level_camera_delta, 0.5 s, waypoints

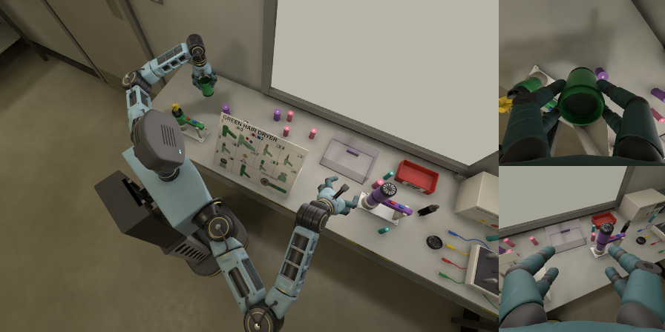R 294 826 271, 62 58 53, 65 0 -76, 74, tips 19 -45 131, 19 45 131, -19 45 131, -19 -45 131. L -233 961 872, 1 100 1, 98 -1 21, 39, tips 20 27 130, 19 -29 131, -19 -29 131, -19 28 131. Base. Camera 1997, -2 91 41, 100 2 0

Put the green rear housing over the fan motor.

R500500500500500500501t500500500i500500500m500500500r500499500 L374451382499432500485t499477492i500538483m500538483r500464484 B500500500
